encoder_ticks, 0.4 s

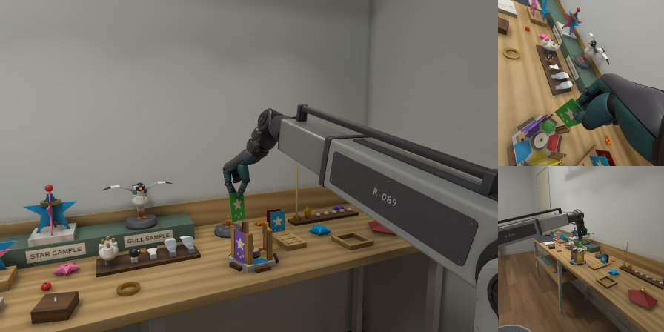R joints 12 102 168 23 -73 -39, 762 -72 994, 0 0 -100, 90 44 0, 0, tips 16 41 121, 23 57 122, 8 52 123, -8 29 64, -17 31 56. Torso joints 554. Base. Camera -6 426 1216, 81 -57 -15, -58 -81 -2
2188,3214,168,2311,1216,1599,0,16,41,121,23,57,122,8,52,123,-8,29,64,-17,31,56,554,0,0,2048

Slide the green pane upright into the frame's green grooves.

2205,3202,170,2378,1200,1501,0,15,54,115,23,54,121,6,43,118,-9,29,63,-16,31,57,554,0,0,2048
